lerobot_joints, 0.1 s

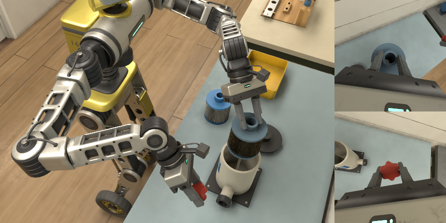R joints 95 86 -81 115 -108 73 -170, 470 -419 305, 60 -11 -79, 24 -92 31, 44. L joints 83 -6 -63 72 -125 76 26, 538 -173 331, 47 -48 -74, -71 -70 0, 39. Torso joints 448. Base. Camera 539 -800 1114, -23 57 -78, 93 38 0
{"right_j1.pos": 94.7, "right_j2.pos": 85.6, "right_j3.pos": -81.0, "right_j4.pos": 114.5, "right_j5.pos": -107.9, "right_j6.pos": 73.4, "right_j7.pos": -169.7, "right_grip.pos": 40, "left_j1.pos": 82.9, "left_j2.pos": -5.8, "left_j3.pos": -62.7, "left_j4.pos": 72.1, "left_j5.pos": -124.7, "left_j6.pos": 75.9, "left_j7.pos": 25.5, "left_grip.pos": 35, "t1.pos": 447.8, "forward.pos": 0.0, "left.pos": 0.0, "turn_left.pos": 0.0}

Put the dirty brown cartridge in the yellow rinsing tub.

{"right_j1.pos": 94.8, "right_j2.pos": 85.6, "right_j3.pos": -80.9, "right_j4.pos": 114.6, "right_j5.pos": -107.9, "right_j6.pos": 73.5, "right_j7.pos": -169.7, "right_grip.pos": 31, "left_j1.pos": 83.5, "left_j2.pos": -0.7, "left_j3.pos": -61.5, "left_j4.pos": 78.5, "left_j5.pos": -124.3, "left_j6.pos": 79.4, "left_j7.pos": 28.3, "left_grip.pos": 26, "t1.pos": 447.8, "forward.pos": -0.2, "left.pos": 0.0, "turn_left.pos": 0.0}
